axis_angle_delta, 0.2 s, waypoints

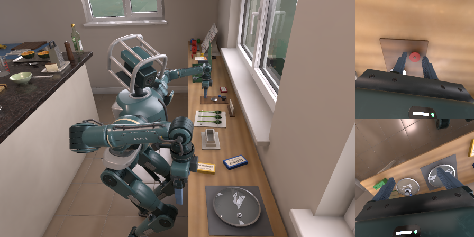R 339 -466 277, 0 0 -100, 0 100 0, 110. L 283 631 33, -1 0 -100, 0 100 0, 40. Base. Camera 455 -972 859, -20 82 -54, 98 22 -4

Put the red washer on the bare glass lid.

right position: 0.0 0.0 0.0
left position: 0.0 0.0 -0.3; rotation: -0.05 -0.96 -0.29 0.1
base: 0.0 0.0 0.0
